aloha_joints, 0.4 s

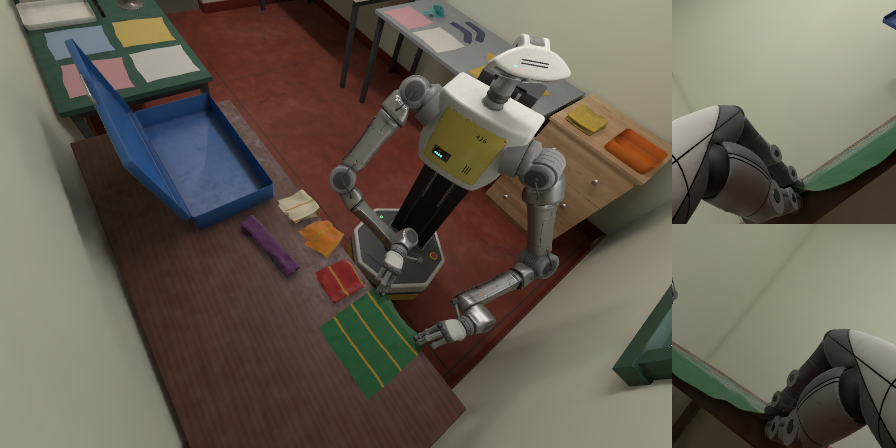R joints 45 17 -97 89 -51 -88 112, 570 88 792, 83 12 -55, 54 8 84, 0, tips 16 38 135, 25 52 135, 7 53 135, -11 45 64. L joints -1 38 -24 101 17 11 16, 618 278 791, 74 -39 -55, -48 26 -84, 0, tips 17 -41 136, 26 -53 135, 8 -54 137, -11 -45 64. Torso joints 677. Base. Camera 1036 93 1776, -48 -25 -84, -64 76 14
[-0.023, 0.666, -0.410, 1.768, 0.303, 0.185, 0.286, 0.00, 0.017, -0.041, 0.136, 0.026, -0.053, 0.135, 0.008, -0.054, 0.137, -0.011, -0.045, 0.064, 0.786, 0.289, -1.689, 1.552, -0.896, -1.542, 1.962, 0.00, 0.016, 0.038, 0.135, 0.025, 0.052, 0.135, 0.007, 0.053, 0.135, -0.011, 0.045, 0.064, 0.677, 0.000, 0.000, 0.000]

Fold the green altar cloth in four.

[-0.027, 0.670, -0.403, 1.788, 0.301, 0.170, 0.292, 0.00, 0.019, -0.053, 0.132, 0.025, -0.048, 0.133, 0.007, -0.047, 0.133, -0.011, -0.046, 0.063, 0.788, 0.292, -1.684, 1.569, -0.894, -1.547, 1.946, 0.00, 0.017, 0.049, 0.132, 0.024, 0.049, 0.134, 0.006, 0.050, 0.133, -0.011, 0.045, 0.064, 0.677, 0.000, 0.000, 0.000]
